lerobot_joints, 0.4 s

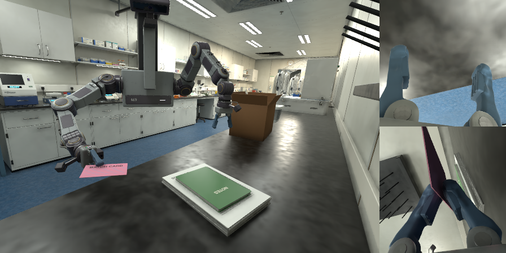R joints 52 49 95 75 -22 -9 -18, 570 -214 84, 85 52 -9, -8 -5 -100, 1. L joints 144 6 -15 102 -6 -42 -11, 409 315 163, 0 0 -100, 0 -100 0, 72. Torso joints 461. Base. Camera 1180 -116 356, -92 31 -23, 31 95 4
{"right_j1.pos": 51.8, "right_j2.pos": 48.8, "right_j3.pos": 95.0, "right_j4.pos": 75.5, "right_j5.pos": -22.2, "right_j6.pos": -8.8, "right_j7.pos": -18.2, "right_grip.pos": 1, "left_j1.pos": 143.6, "left_j2.pos": 5.5, "left_j3.pos": -14.7, "left_j4.pos": 101.7, "left_j5.pos": -5.8, "left_j6.pos": -41.7, "left_j7.pos": -11.3, "left_grip.pos": 100, "t1.pos": 461.3, "forward.pos": 0.0, "left.pos": 0.0, "turn_left.pos": 0.0}

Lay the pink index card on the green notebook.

{"right_j1.pos": 53.5, "right_j2.pos": 48.4, "right_j3.pos": 94.2, "right_j4.pos": 76.1, "right_j5.pos": -20.2, "right_j6.pos": -9.2, "right_j7.pos": -18.1, "right_grip.pos": 0, "left_j1.pos": 143.7, "left_j2.pos": 5.5, "left_j3.pos": -14.7, "left_j4.pos": 101.7, "left_j5.pos": -5.8, "left_j6.pos": -41.7, "left_j7.pos": -11.3, "left_grip.pos": 100, "t1.pos": 461.2, "forward.pos": 0.0, "left.pos": 0.0, "turn_left.pos": 0.0}
